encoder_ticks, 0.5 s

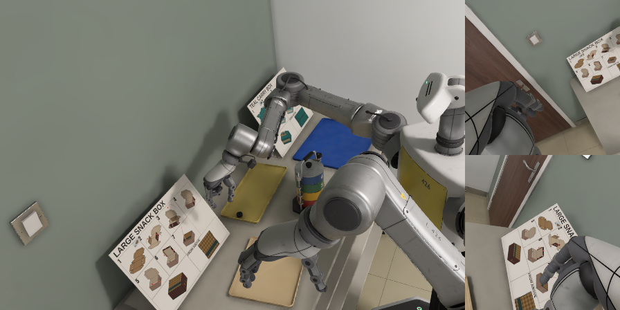R joints 82 76 -75 120 66 -65 64, 661 -256 1078, 0 0 -100, 99 12 0, 24, tips 14 23 134, 16 79 136, 7 47 80, -11 43 71. L joints 94 77 -38 90 102 -99 15, 604 349 1392, 0 -1 -100, -87 50 0, 104, tips 9 10 133, 25 -112 135, 7 -113 135, -11 -113 131. Torso joints 703. Base. Camera 702 828 1995, -8 -82 -56, -97 20 -15
2980,2908,1198,3415,2798,1313,2773,24,14,23,134,16,79,136,7,47,80,-11,43,71,3123,2919,1620,3075,3213,927,2213,104,9,10,133,25,-112,135,7,-113,135,-11,-113,131,703,0,0,2048

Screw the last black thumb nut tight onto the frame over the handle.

2972,2956,1214,3412,2862,1371,2635,28,14,20,134,16,82,136,7,47,80,-11,43,71,3124,2919,1620,3076,3213,926,2214,104,9,10,133,25,-112,135,6,-113,135,-11,-113,131,703,0,0,2048
